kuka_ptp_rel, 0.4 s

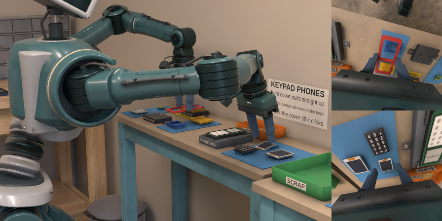R joints 102 48 -100 100 -93 77 -137, 525 -221 40, 25 4 -97, -15 99 0, 53. L joints 116 27 -109 102 111 -79 78, 431 83 75, 0 0 -100, -16 99 0, 49. Torso joints 285. Base. Camera -262 -1448 440, 37 90 -22, 92 -38 -2

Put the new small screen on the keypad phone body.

R: PTP_REL {A1 -0.46, A2 0.16, A3 -0.15, A4 0.01, A5 -0.39, A6 -0.46, A7 -0.07}
L: PTP_REL {A1 0.00, A2 -0.05, A3 0.00, A4 -0.03, A5 0.01, A6 -0.01, A7 0.01}
L: GRIP(41.3)
